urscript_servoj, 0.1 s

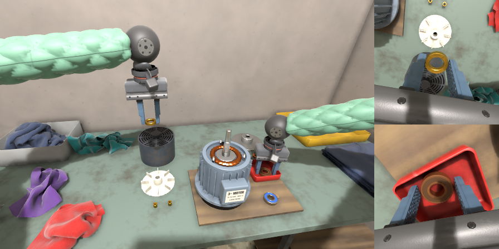R joints -18 108 -3 125 92 -62 64, 542 -528 31, 0 0 -100, 47 88 0, 53. L joints 105 20 -87 106 106 -94 74, 644 -107 302, 0 0 -100, 22 97 0, 33. Torso joints 624. Camera 146 -38 568, 81 -31 -50, -36 -93 0
servoj([-0.3191, 1.8839, -0.0582, 2.1765, 1.6027, -1.0798, 1.1250]) # right
rq_move(132) # right
servoj([1.8354, 0.3491, -1.5152, 1.8535, 1.8432, -1.6394, 1.2950]) # left
rq_move(179) # left
set_torso([0.624])

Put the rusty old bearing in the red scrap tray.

servoj([-0.2399, 1.8943, -0.0863, 2.1862, 1.6427, -1.1136, 1.1098]) # right
servoj([1.8356, 0.3498, -1.5148, 1.8545, 1.8433, -1.6394, 1.2953]) # left
rq_move(255) # left
